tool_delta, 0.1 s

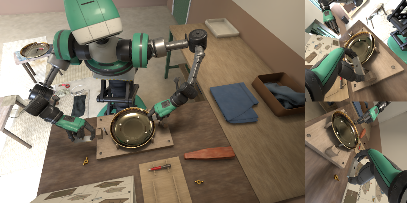R -300 664 292, 9 92 -38, 99 -3 15, 68, tips 15 5 124, 24 90 126, 6 86 125, -10 43 56, -22 42 51. L 53 693 426, -4 100 -4, 98 5 20, 71, tips 15 -5 126, 23 -90 126, 6 -90 125, -11 -43 56, -22 -42 51. Base. Camera 796, 2 80 60, 100 -2 0

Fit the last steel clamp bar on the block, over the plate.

R543551490497496496485t502530496i499482499m499488498r500499500l500500500 L500500499500500500486t501475499i499513500m500511499r500500500l500500500 B500500500
